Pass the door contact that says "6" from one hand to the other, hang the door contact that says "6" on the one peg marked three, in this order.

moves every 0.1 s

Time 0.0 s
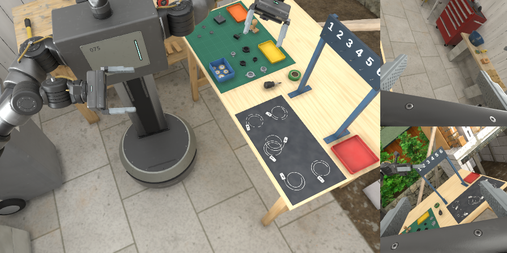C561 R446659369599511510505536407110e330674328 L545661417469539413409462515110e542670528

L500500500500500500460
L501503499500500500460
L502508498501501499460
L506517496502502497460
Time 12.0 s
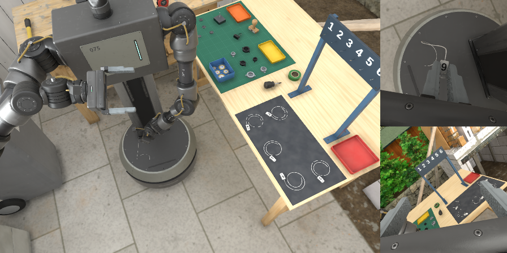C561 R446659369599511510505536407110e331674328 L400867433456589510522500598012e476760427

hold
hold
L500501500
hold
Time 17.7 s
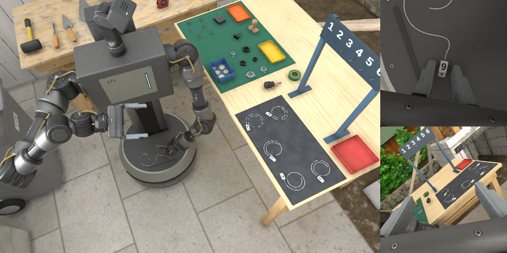C561 R446705369599512510505536407087e330718328 L426911426456589510522500598026e496800423

R496527494499500503460e490518504 L504496480499499499500
R495539492499500504460e485521507 L504496473498498499500
R493552490498501506460e481530508 L506495462496496499500
R492558489498501507471e482536511 L509493453495495499500
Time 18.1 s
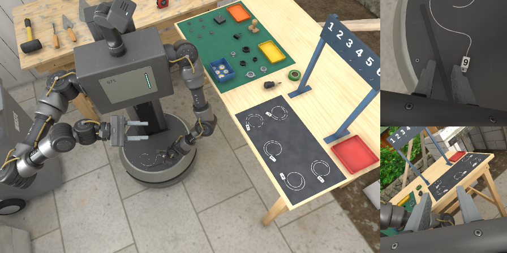C561 R445717366598517509503535406040e325726330 L427910417456590506519503598026e497798419

R491562488498501507500e483542515 L511493447494494498500
R492562487499500507500e481541516 L511492445494494498500
R491562487499500507500e484539519 L512491446495493498500
R491562488498501508500e484535518 L514489446495493498500
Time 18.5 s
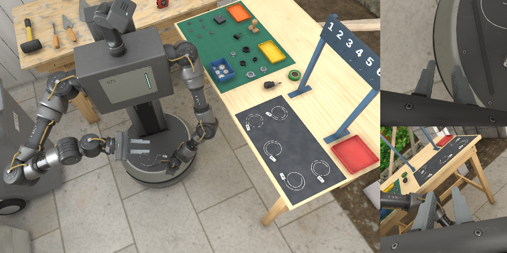C561 R441744361596527508499532405025e318742336 L433906394459591495510510599026e499795412

R492561488498501507500e486533519 L516488446495492498500
R492563488498501507500 L518487445494492498500
R491563488498501507500 L521485445495491498500
R491562489498501508500 L522483446495491499500
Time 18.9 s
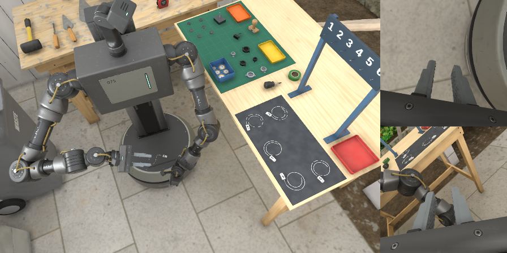C561 R438765357594535506495529405025e313755344 L440902375462592486501516599026e501790406

R491562491498501508500 L523482445495491499500
R492562492498501508500 L524482447495491498500
R492563496498501508500 L525480448495491498500
R492563499498501508500 L527478449495491497500
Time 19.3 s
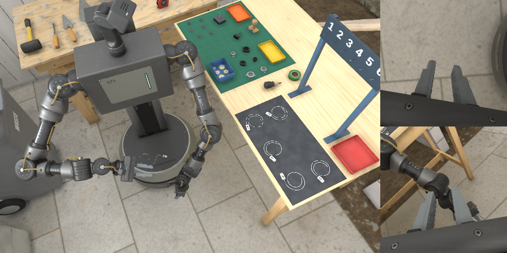C561 R435793354589546504491526404025e310764351 L451894352467591474488523597026e504784400

R492562503498501508500e500520516 L528476451495491497500
R493562507498501508500e502519516 L530475453496491497500
R494561512498501508500 L532473456495491497500
R494561516498501508500 L533472458495492497500
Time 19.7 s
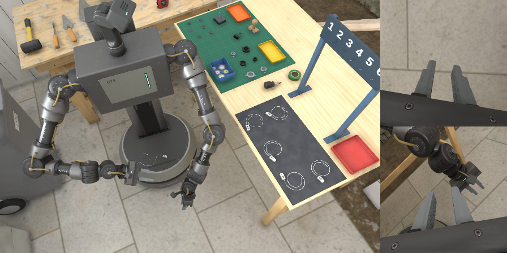C561 R432817357584555502488522403025e311772357 L463884335475590465478530593026e507778395

R494560521498501508500 L535470461495492497500e518484492
R494558524498501508500 L536467462495492496500e518482493
R495556528498501508500 L538466465495492496500
R496554531498501509500 L538464467495493496500
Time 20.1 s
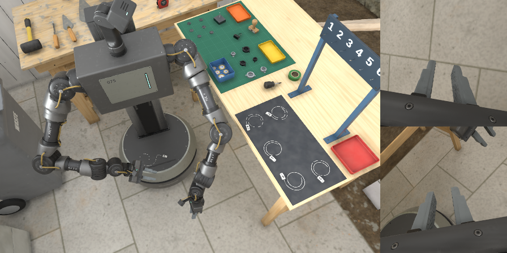C561 R430839366577563499485518403025e313782366 L478871321484589457470537588026e514771392

R497553535497501508500 L539465469495493496500
R497549537497501508500 L538464469495493495500
R497548540498501508500 L539464469495492495500
R498546542498501507500 L538464470495493496500
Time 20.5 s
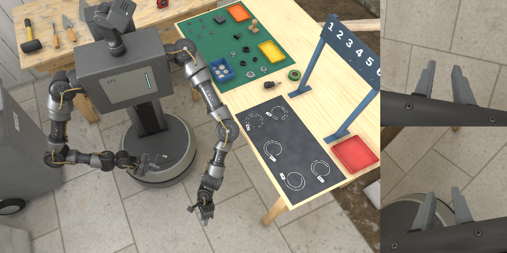C561 R428859381570571496482513402025e317792377 L493858309494587451464544582026e520762390

R498546543498501507500 L535469474496493496500
R497545544498501507500 L530473477496494497500
R498545543498501508500 L521480483497496497500
R498544542498501508500 L514487489498498498500
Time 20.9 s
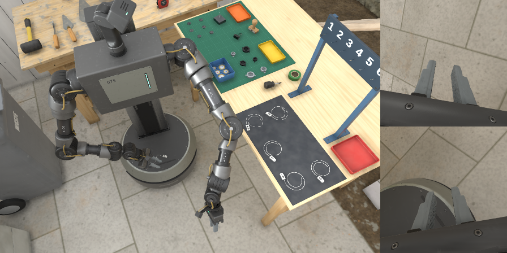C561 R427877397563577494480508402025e322800391 L504848301501584446461550578026e524756388

R498544543498501507500 L506493494499499499500
R497545543498501507500
R497545543498501507500
R498544542498500507500e532512524
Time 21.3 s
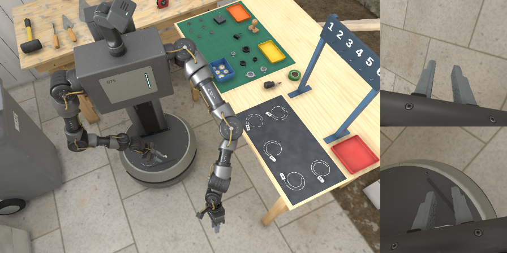C561 R426894414556583491479504402025e330806404 L505847300501584446460550577026e524755388

R498540539498500507500e532510520
R499534532498501506500
R499525525499501505500
R499516516e516502511
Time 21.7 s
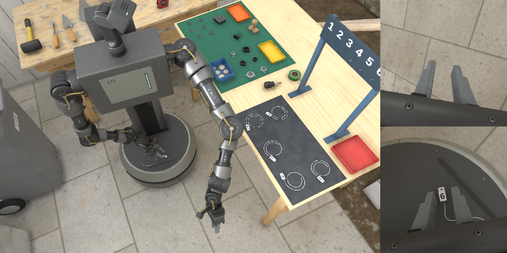C561 R425906426549586489478500402025e341809413 L505847300501584446460550577026e524755388

R499508507
hold
R500500500
hold
hold
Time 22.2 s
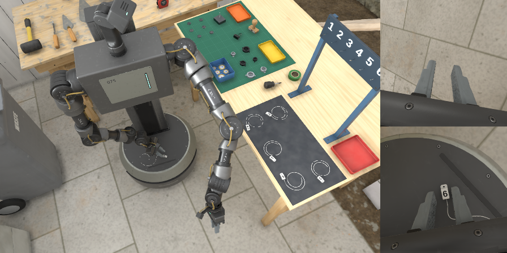C561 R425908427549586489478500402025e343810414 L505847300501584446461550577026e524755388

R502504500
R505509499501500501500
R509513499
R509515497
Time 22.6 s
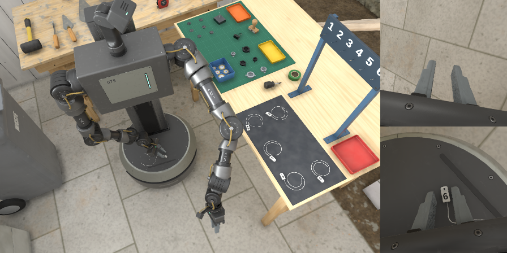C561 R427911426548587489478500402025e347810415 L505847300501584446461550577026e524755388

R508514499
R505511498
R503506500
hold
